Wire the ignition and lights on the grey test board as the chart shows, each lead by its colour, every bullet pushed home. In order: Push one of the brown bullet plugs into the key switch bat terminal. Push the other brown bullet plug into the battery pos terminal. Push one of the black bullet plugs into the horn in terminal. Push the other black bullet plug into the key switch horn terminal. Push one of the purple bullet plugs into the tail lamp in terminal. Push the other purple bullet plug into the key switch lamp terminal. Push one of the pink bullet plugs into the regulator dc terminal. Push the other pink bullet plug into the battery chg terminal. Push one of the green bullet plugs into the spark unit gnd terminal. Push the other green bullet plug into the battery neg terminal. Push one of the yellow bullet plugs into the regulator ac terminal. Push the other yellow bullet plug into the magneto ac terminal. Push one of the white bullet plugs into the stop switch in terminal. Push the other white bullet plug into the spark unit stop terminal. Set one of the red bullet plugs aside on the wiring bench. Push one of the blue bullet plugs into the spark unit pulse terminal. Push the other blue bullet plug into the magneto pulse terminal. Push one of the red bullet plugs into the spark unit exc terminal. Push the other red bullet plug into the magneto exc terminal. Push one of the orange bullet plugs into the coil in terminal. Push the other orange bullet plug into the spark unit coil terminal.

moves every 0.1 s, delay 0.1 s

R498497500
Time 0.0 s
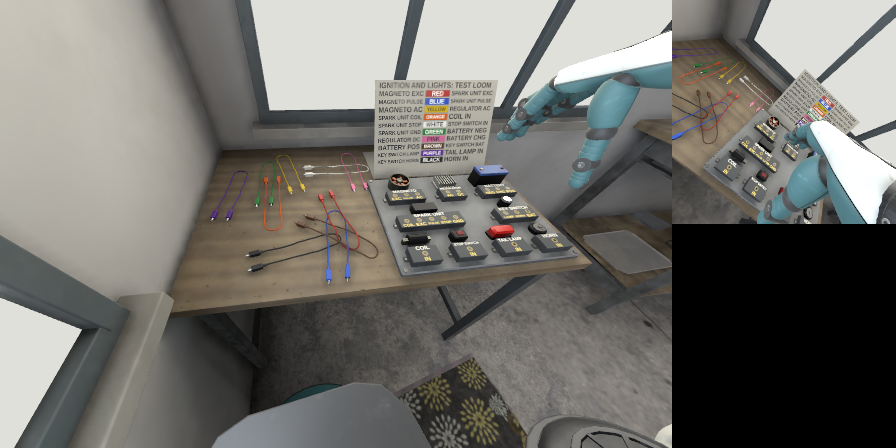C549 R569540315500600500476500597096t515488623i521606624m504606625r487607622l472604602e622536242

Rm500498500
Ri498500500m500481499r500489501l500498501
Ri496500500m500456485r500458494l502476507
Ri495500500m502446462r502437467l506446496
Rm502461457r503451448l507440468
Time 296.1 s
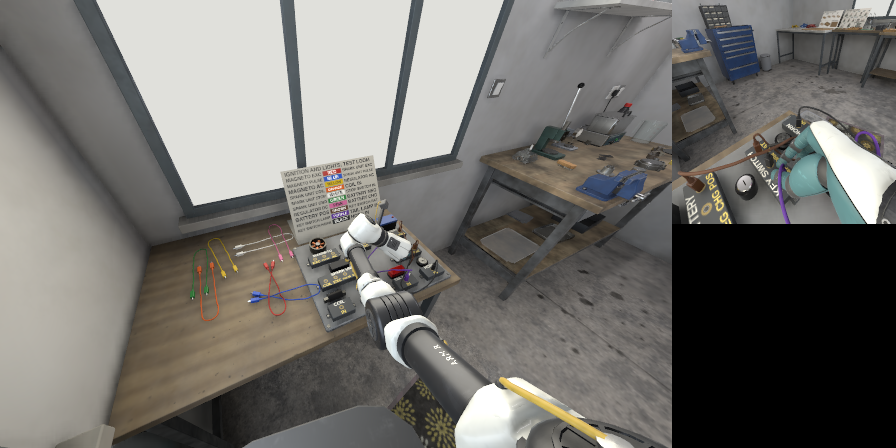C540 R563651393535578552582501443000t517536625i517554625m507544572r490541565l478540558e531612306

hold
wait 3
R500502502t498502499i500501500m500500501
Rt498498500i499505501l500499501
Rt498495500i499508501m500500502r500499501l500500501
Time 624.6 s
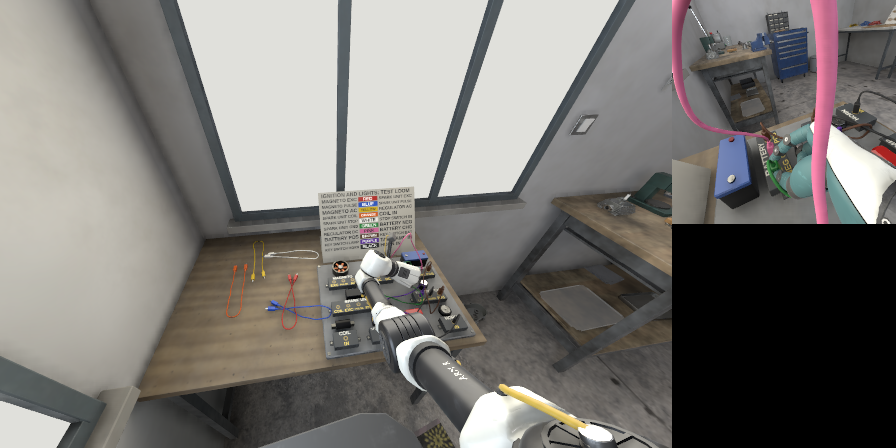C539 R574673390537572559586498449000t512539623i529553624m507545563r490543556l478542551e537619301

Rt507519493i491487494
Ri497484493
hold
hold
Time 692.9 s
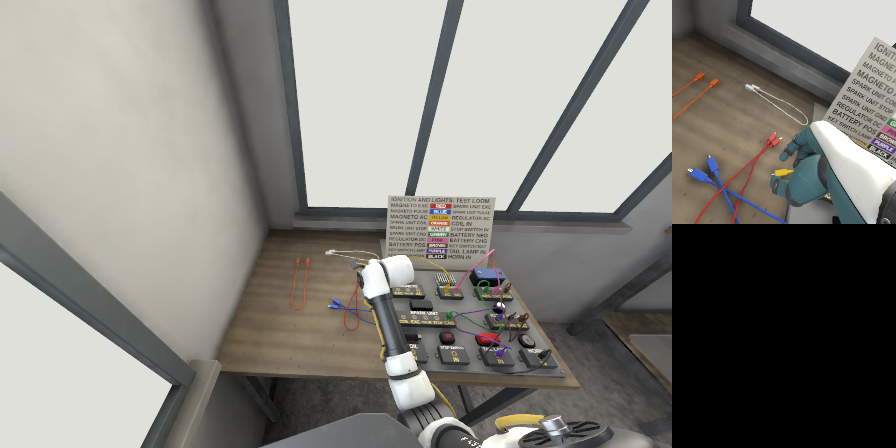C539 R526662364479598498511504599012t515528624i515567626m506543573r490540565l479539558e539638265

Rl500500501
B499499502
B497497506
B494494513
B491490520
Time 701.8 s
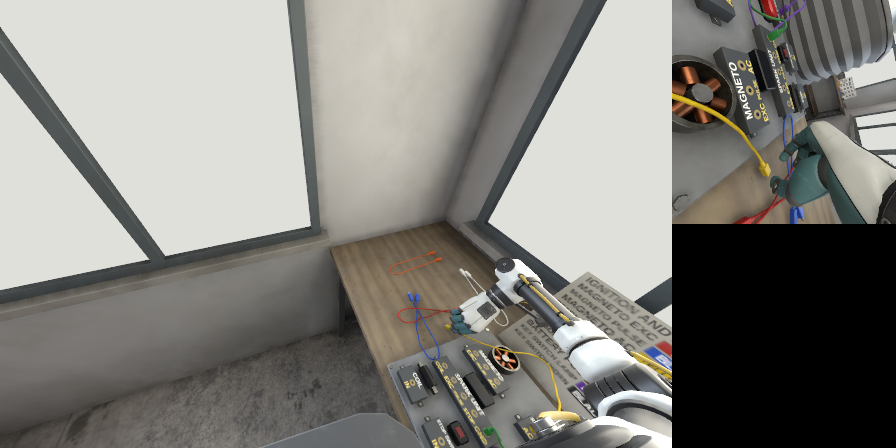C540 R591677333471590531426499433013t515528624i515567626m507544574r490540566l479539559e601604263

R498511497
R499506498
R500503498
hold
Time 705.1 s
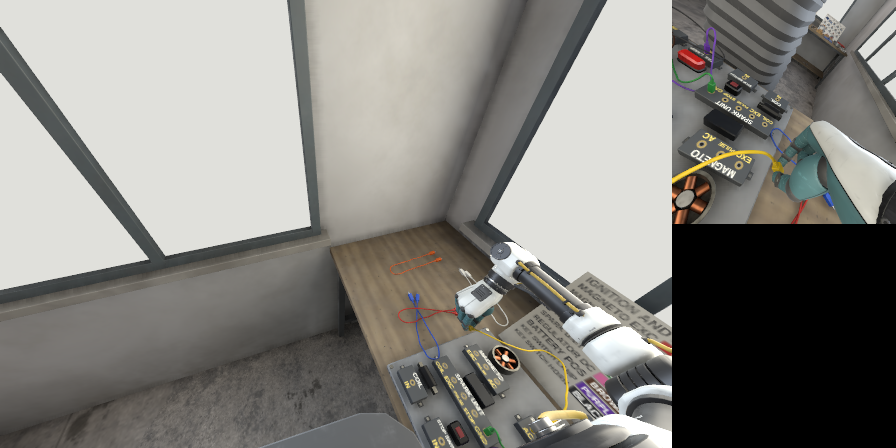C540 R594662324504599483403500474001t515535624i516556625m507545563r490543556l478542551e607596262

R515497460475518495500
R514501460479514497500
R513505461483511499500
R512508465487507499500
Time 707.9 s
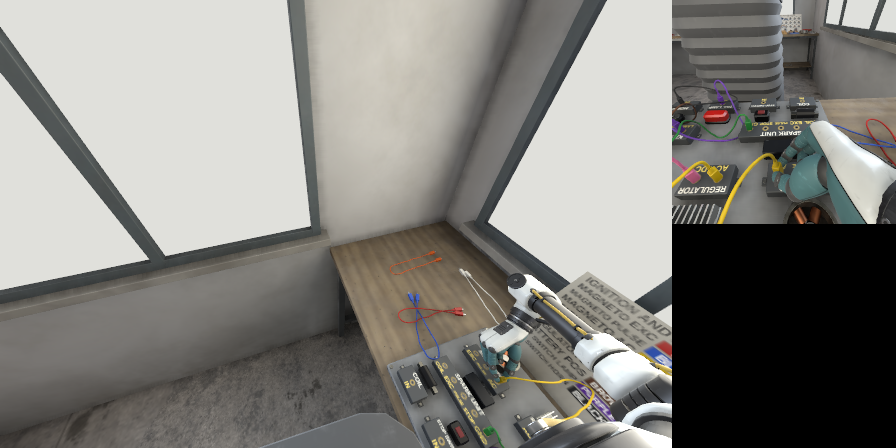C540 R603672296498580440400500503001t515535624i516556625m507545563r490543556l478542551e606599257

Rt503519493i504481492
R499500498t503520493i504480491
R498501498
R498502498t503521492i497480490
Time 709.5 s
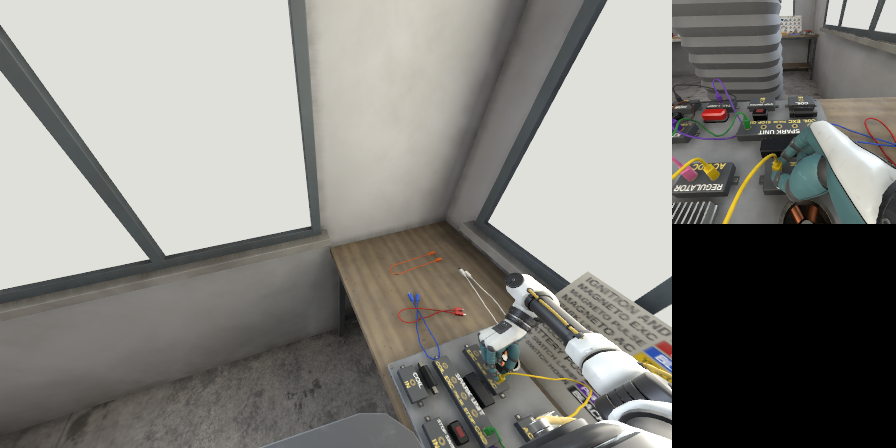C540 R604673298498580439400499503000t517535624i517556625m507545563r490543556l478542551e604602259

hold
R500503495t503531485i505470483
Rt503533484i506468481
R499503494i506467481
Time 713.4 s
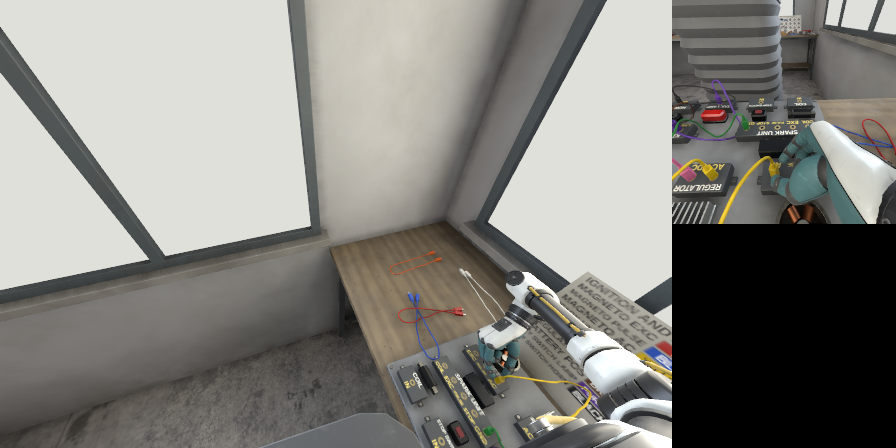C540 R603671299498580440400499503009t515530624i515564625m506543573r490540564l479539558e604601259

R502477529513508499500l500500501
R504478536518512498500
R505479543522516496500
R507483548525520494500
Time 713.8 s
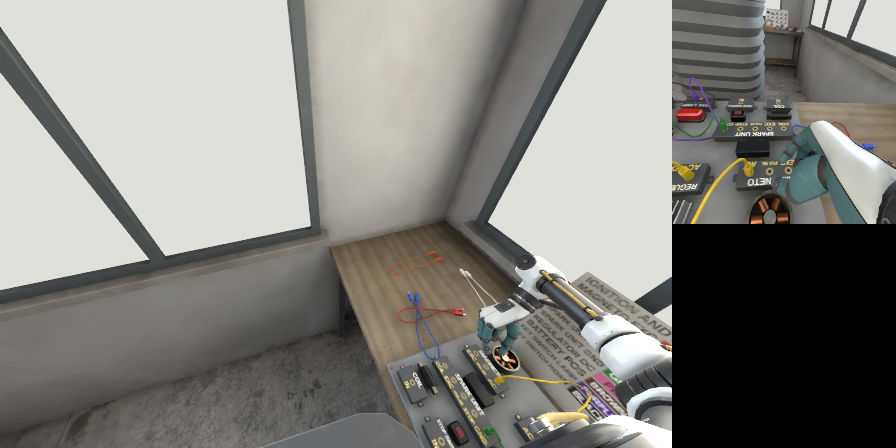C540 R604663312493588454401499513009t515530624i515564625m506543574r490540566l478539559e608593261

R509487551527523492500
R512493553527526489500
R515497552526528487500
R517502550525528485500
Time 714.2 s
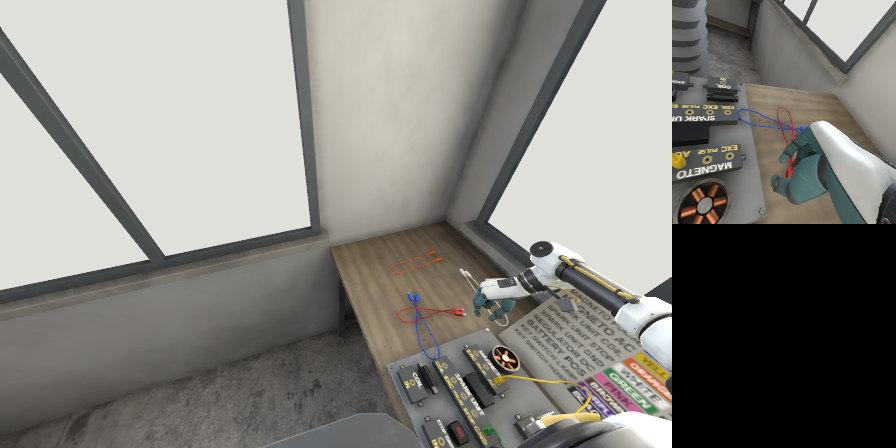C540 R608659334495599486409501541009t515530624i515564625m506543574r490540566l478539559e613579261

R518506543522527484500
R518509537519525484500
R516510531515523486500
R514512528513521486500
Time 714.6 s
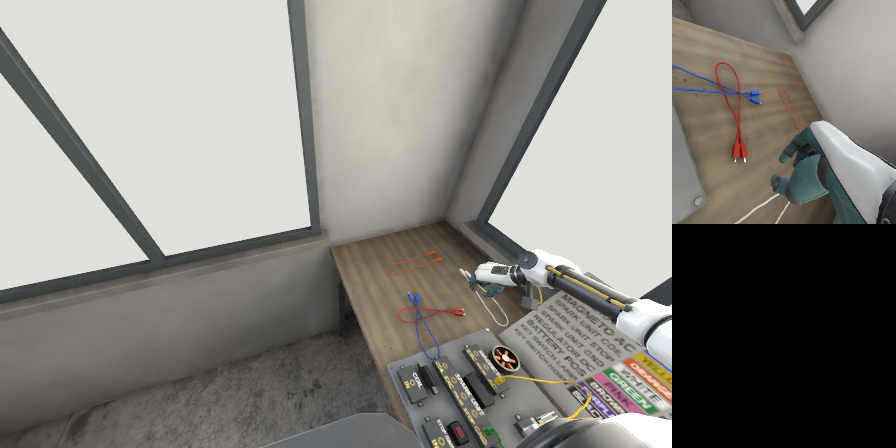C540 R616662355515598513429502570009t515530624i515564625m506543574r490540566l478539559e614580259

R513513526511519486500
R512514524509518487500
R510514520507516488500
R506512513505512491500
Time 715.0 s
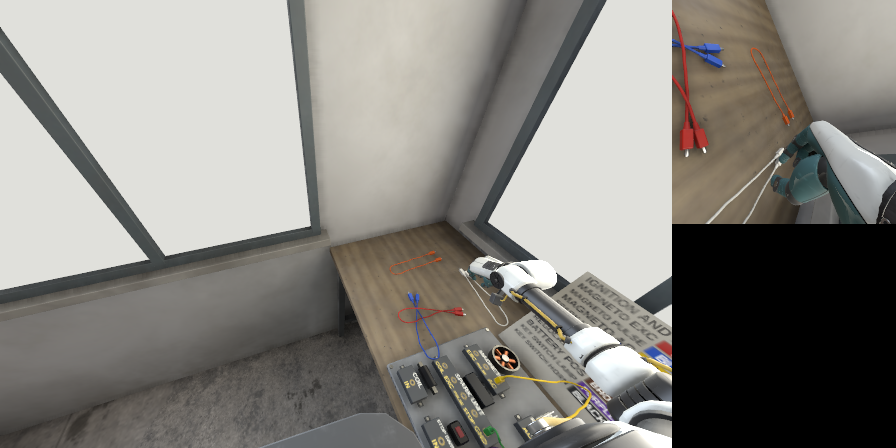C540 R623667368535591520450501586009t515530624i515564625m506543574r490540566l478539559e604602259

R503508506503507494500
R501504501
R499501498501501498500
hold
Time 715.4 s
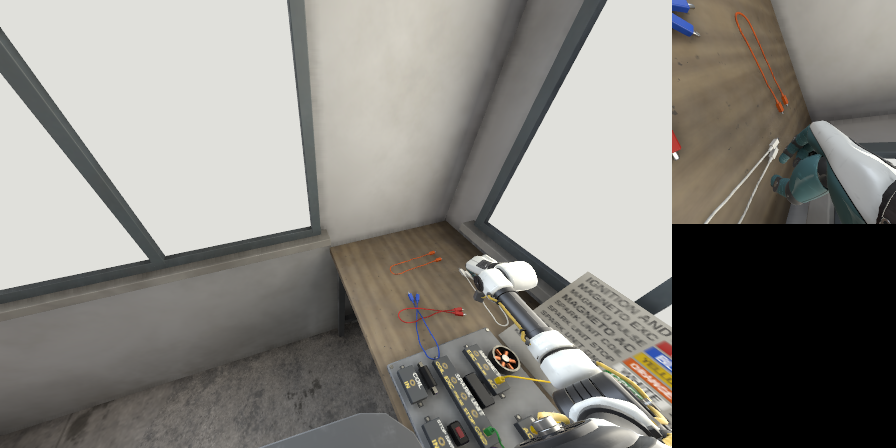C540 R626670372545587519460500592009t515530624i515564625m506543574r490540566l478539559e596611263

R499499496500501499500
hold
hold
Rt500501500i500499500
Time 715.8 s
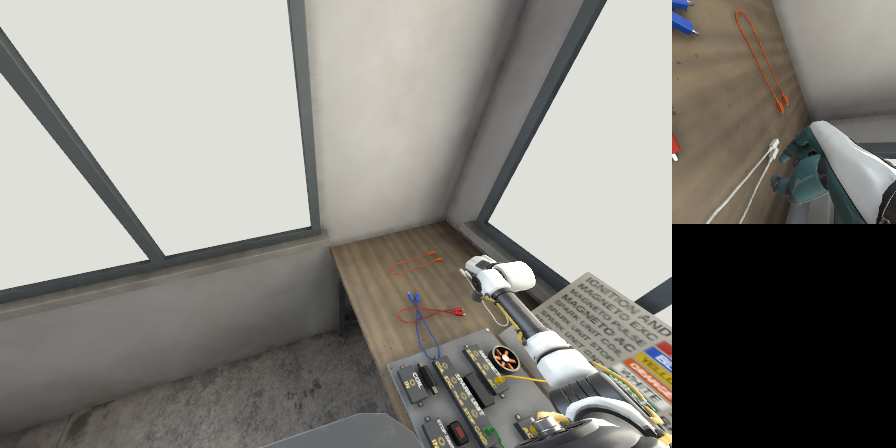C540 R626670372546587519461501592009t515530624i515564625m506543574r490540566l478539559e595612263

R501502497t500505500i500495500
R505506498t500505500
R509513499t500505500i501495500
R512517500t500502499i500497499
R510519499t501509497i502491497m500500498r500500499l501500499
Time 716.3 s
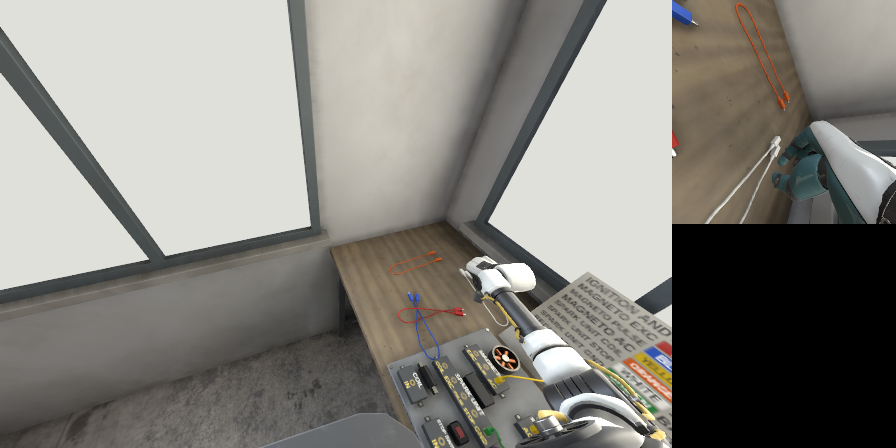C540 R629673373546587519461501592002t515535624i516559626m506543574r490540566l478539559e593613265

R507517498t500503499i500497499m500500499r499500500l501500500
R501514496t501509497i501492497m500500498r500500498l500500498
R498509495t501514495i502486495m500500497r500500497l500500497
R493505495t502516494i503485493m500500497l501500497
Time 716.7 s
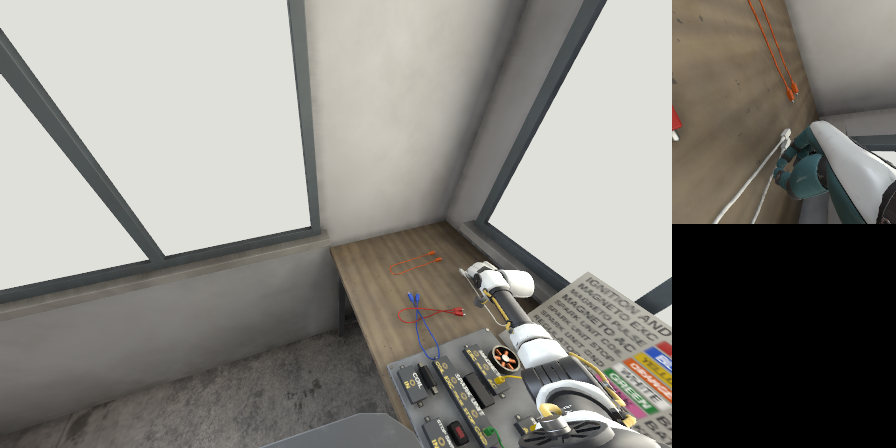C540 R632681374546587519461500592000t515540623i517553624m506543573r490540565l479539559e589614271

R490503494t501507497i501493497m500500497r500500497l501501497
R484500494t500496501i499504501m500500504r500500503l500500503
R478499493t500498501i499502501m500500502r500501502l500500502
R473499492t501506498i501494498m500501500r500501500l500500501
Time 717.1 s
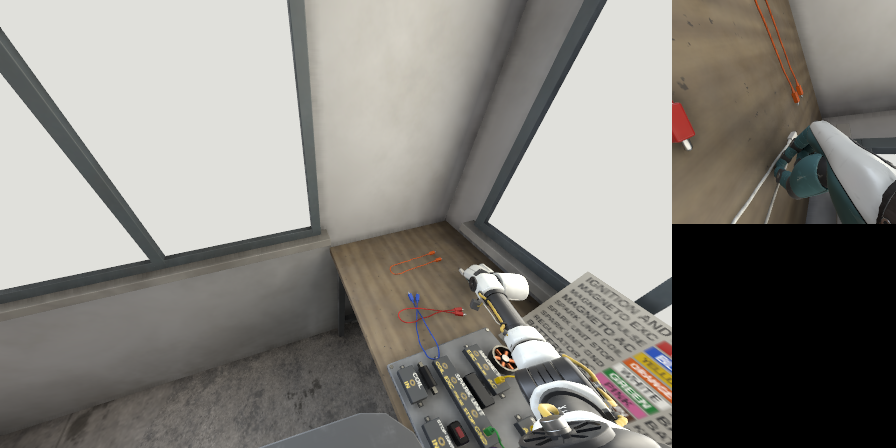C540 R629684374546587519461500592000t515541622i517552624m506543570r490540563l479539556e587616270

R471499492t502515495i503485494m500500497r500500497l501500497
R470499492t502516494i503485493m500500497r500500497l501500497
R470499494t501513495i501487494m500500497r500500497
R469501495t499495502i495506502m500500505r500500504l500499503
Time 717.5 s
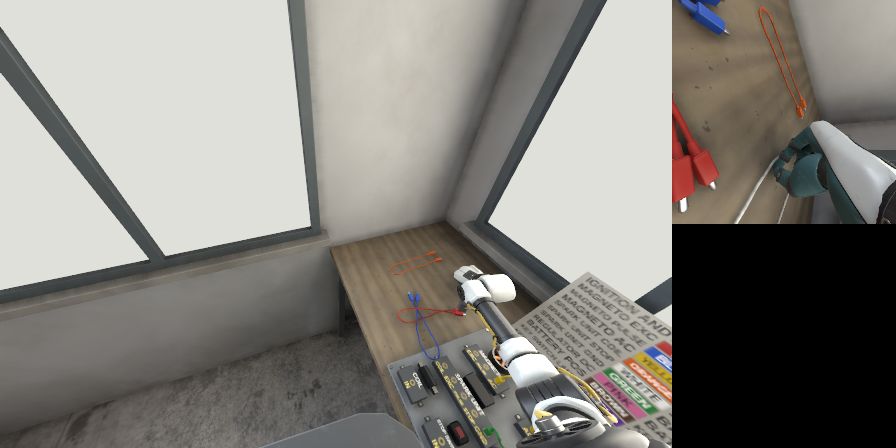C540 R619683372546586519461500592000t516542623i521551624m506544570r490540562l479539556e586620265

R470501497i496506502
R469500498i499504501m500500502l500500502
R470500498i499503501m500500501l500500501
R473499499
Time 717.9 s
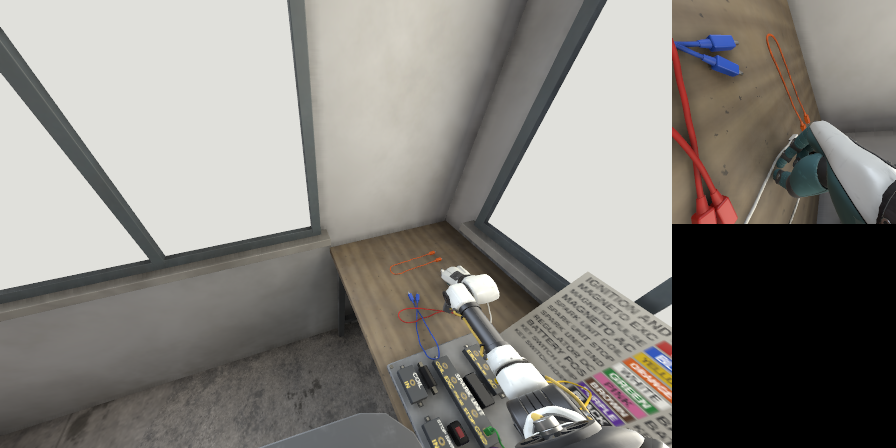C540 R608684372546587519461500592000t515538624i516555625m506544573r490540565l479538558e582624262

R477497499l500500501
R486492499i500502500l500501501
R492487498i500501500
R498479498500499499500i500499500
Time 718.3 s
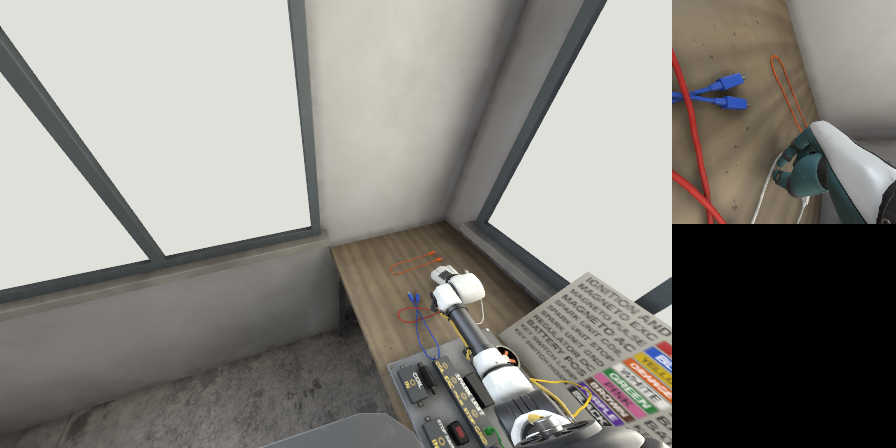C540 R599682373546587519461501592000t515537625i516557626m506543574r490540566l479539559e578627261

R498474499501496499500i500499500
R500470503502489496500
R503470506504481493500
R507473510506473491500
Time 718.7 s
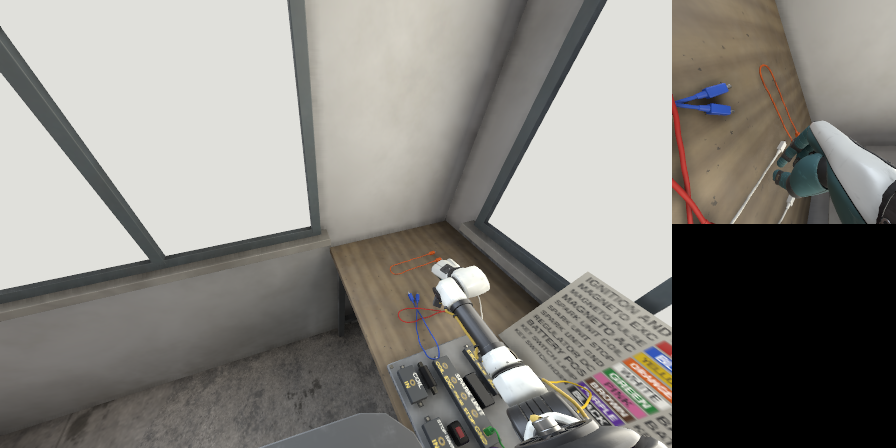C540 R598673373547585523455500589000t515537625i516556626m506543574r490540566l479539560e583624260

R510477511508469491500
R509482510507473493500
R507487506506481495500
R503492502504490497500
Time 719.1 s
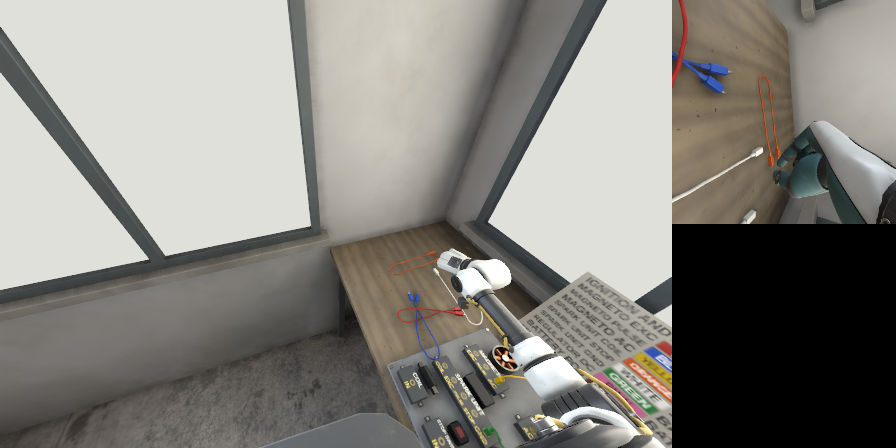C540 R602664379543577547426501567000t515537625i516556626m506543574r490540566l479539560e593615260

hold
R499499496500499499500
hold
hold
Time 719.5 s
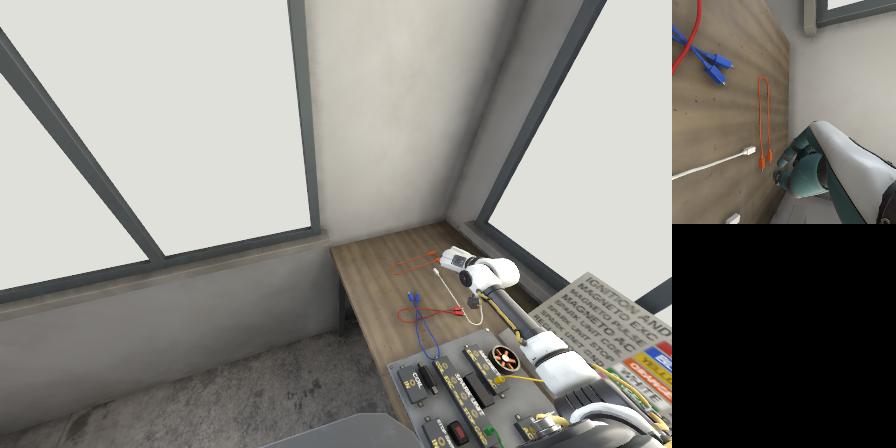C540 R603662381540574554420500560000t515537625i516556626m506543574r490540566l479539560e596612261

R495500499498499500500t500491500i499509500
R490501500496497500500t500490500i499510500
R484500500494493500500
R480497499493487500500
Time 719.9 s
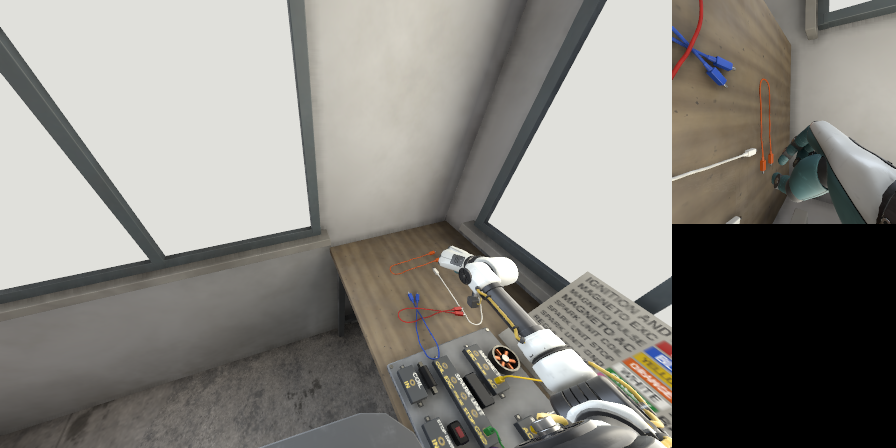C540 R601662381539575553419502558008t515531625i515563626m506543574r490540566l479539560e594613262

R477493496492480501500
R476488492492474502500
R478482487494469503500
R482477484496467503500
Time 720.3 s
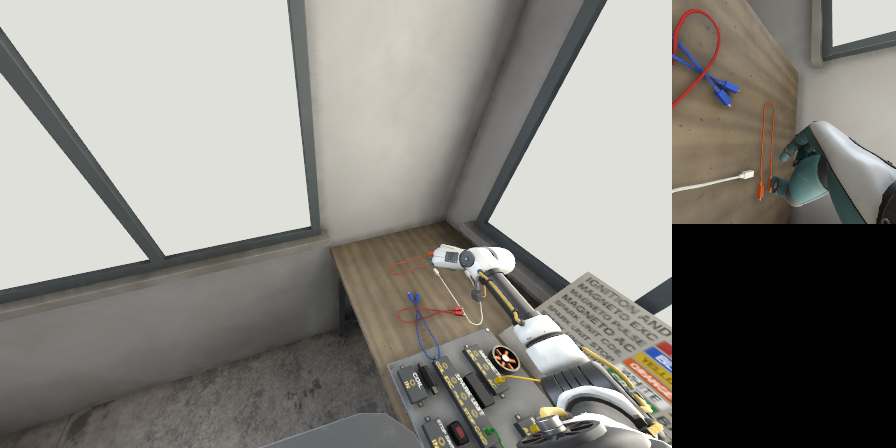C540 R592661381526581552407506536012t515528624i515566626m506544574r490540566l479539560e594610268

R487476483499469504500
R491479484500475504500
R495483487501482504500
R498488490501488502500
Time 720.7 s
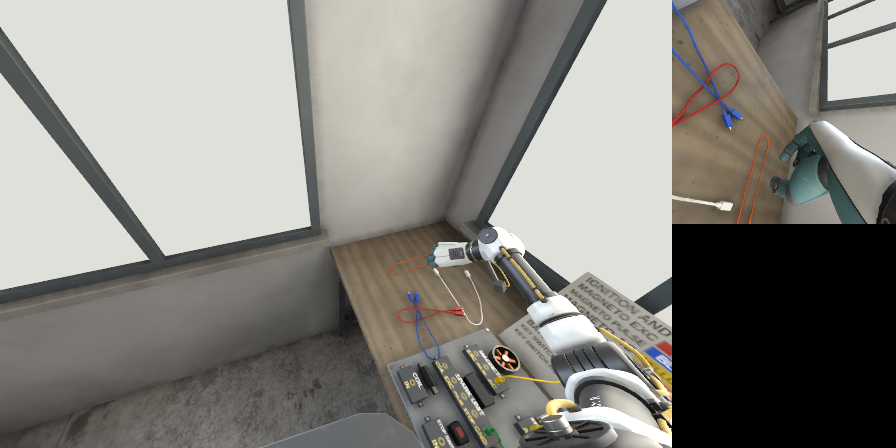C540 R585653376499583556400502496012t515527624i515566626m506543574r490540566l479539560e598603272

R500494493
hold
R500499497500500500500
hold
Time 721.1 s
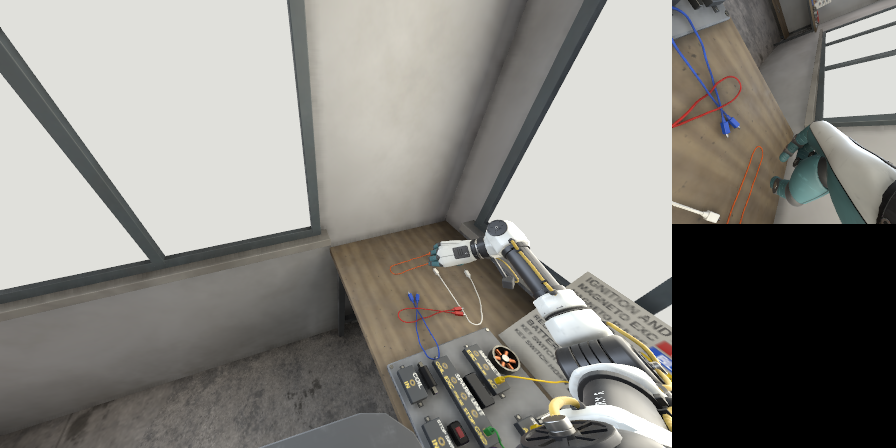C540 R584650374491583556401500485012t515527624i515566626m506543574r490540566l479539560e599601273

R500499497
hold
B501501499
B506502496
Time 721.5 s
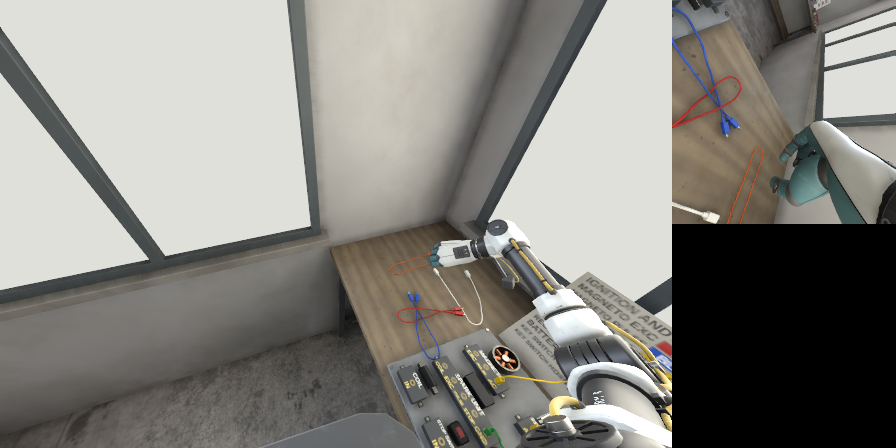C540 R584650374491583556401499485012t515527624i515566626m506543574r490540566l479539560e598601273

B512505491
B519508485
B525510480
B532512476
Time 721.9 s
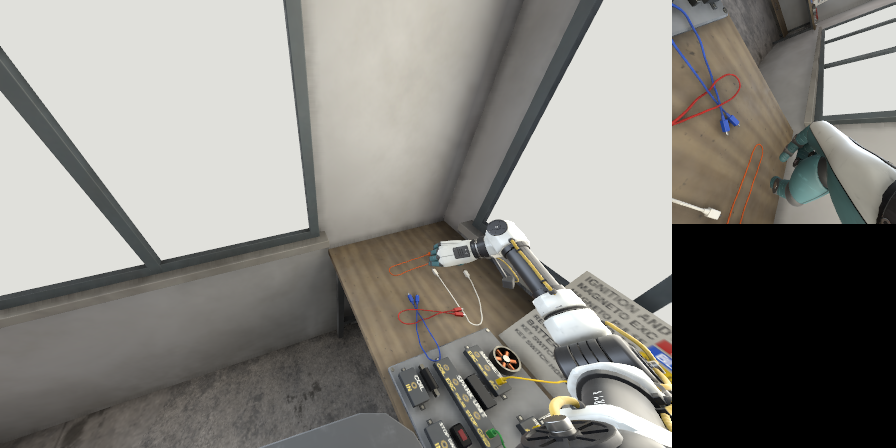C540 R584650374491583556401499485012t515527624i515566626m506543574r490540566l479539560e598601274

B537514472
B541516468
B544517466
B548519464
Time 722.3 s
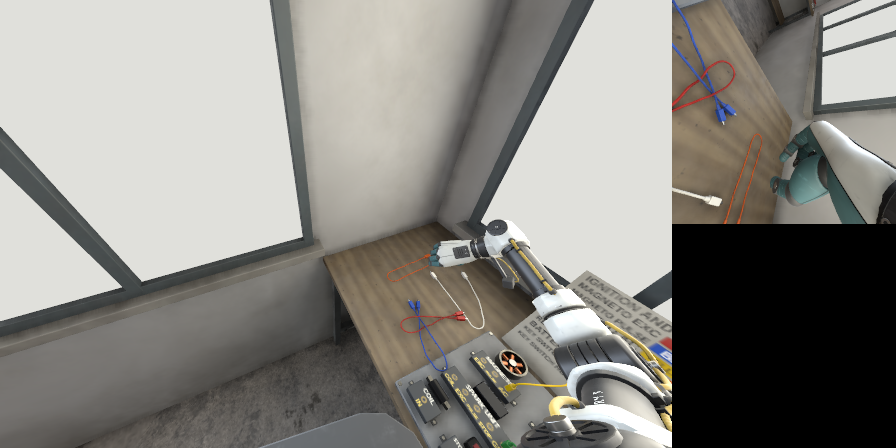C540 R585650374491583555401499485012t515527624i515566626m506543574r490540566l479539560e599601273

B550519462
B552520460
B552519460
B552519460
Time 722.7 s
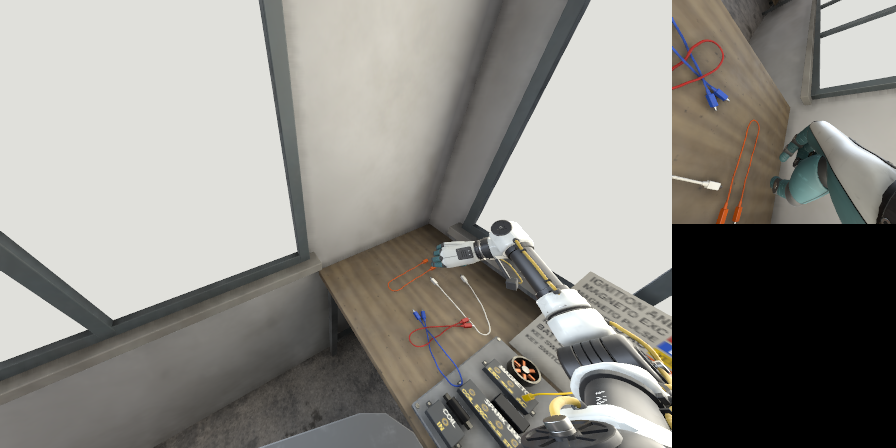C540 R588650373491583556401500485012t515527624i515566626m506543574r490540566l479539560e604600272

B550518461
B548518463
B545518465
B541516468
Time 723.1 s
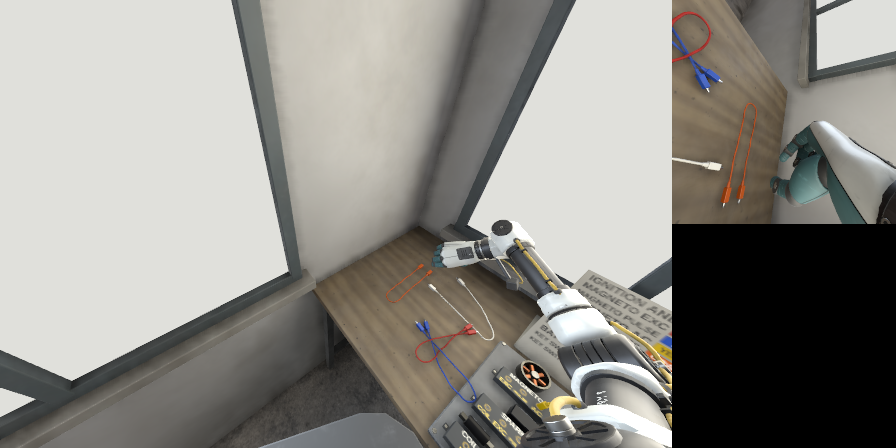C540 R588650373491583555401499485012t515527624i515566626m506543574r490540566l479539560e603600272

B537514472
B531512476
R502499496 B526510480
B519508485
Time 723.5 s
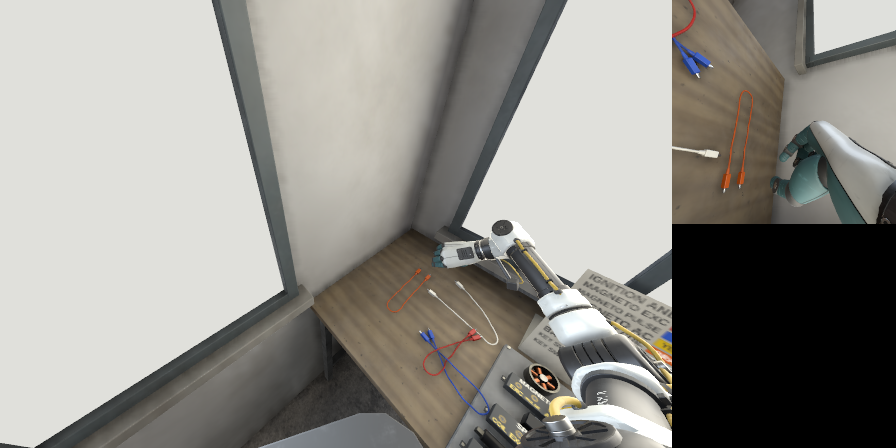C540 R588650373491583555401499485012t515527624i515566626m506543574r490540566l479539560e604600271

B513505490
hold
hold
hold
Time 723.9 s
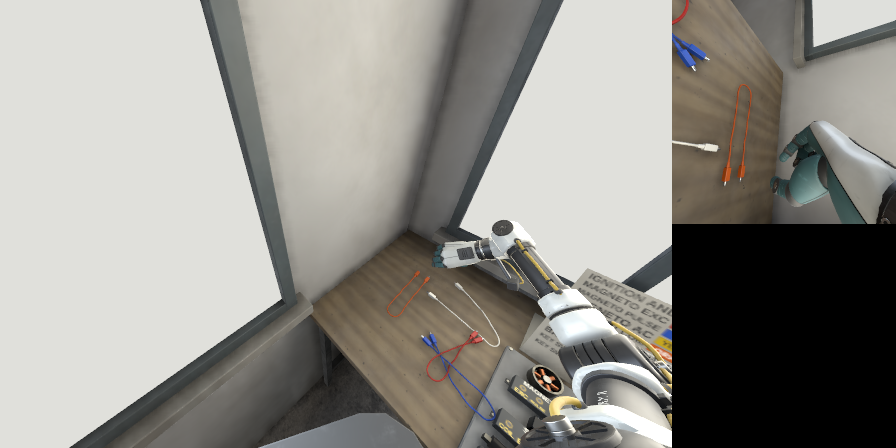C540 R589650373491583555401499485012t515527624i515566626m506543574r490540566l479539560e604600271

R500499496 B500500500
R499505497e488514512
R499513497e488521512
R500522497e488529512
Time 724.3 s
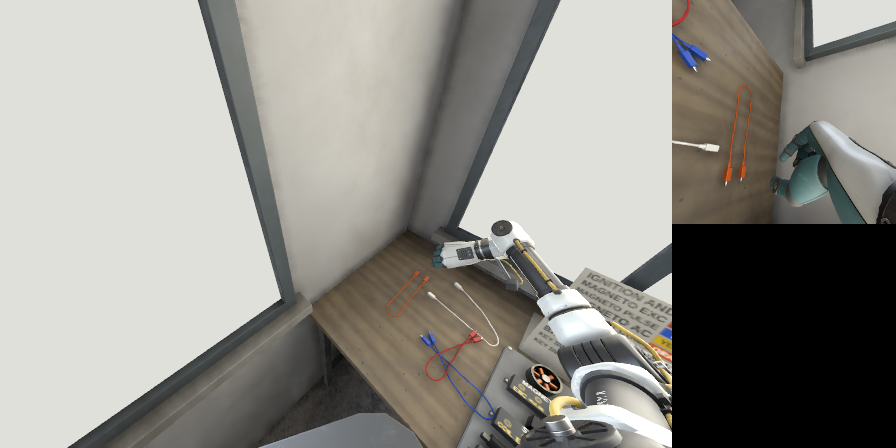C540 R588650373491583556401499485012t515527624i515566626m506543574r490540566l479539560e603600272

R500526497e488532512
R500526497e488532512
R500522496e490530511
R500519496e491527511
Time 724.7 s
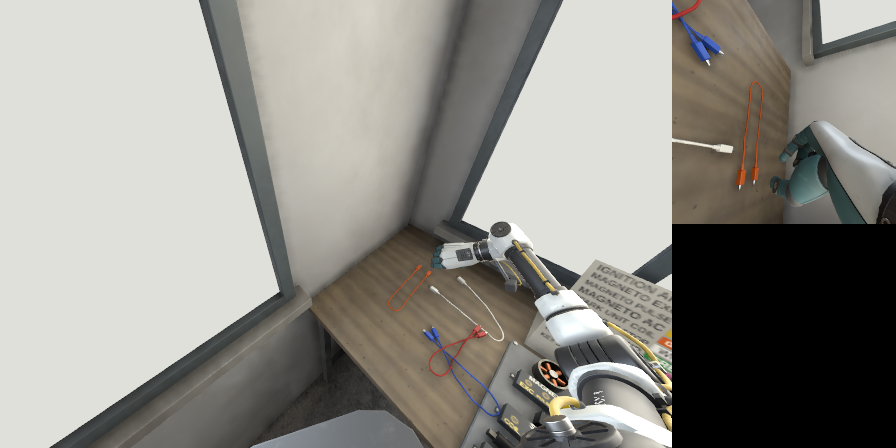C540 R588652372491583555401499485012t515527624i515566626m506543574r490540566l479539560e602601272

R500519496e491527511
R500518497e491527511
R500518497e492527511
R500516497e493526510
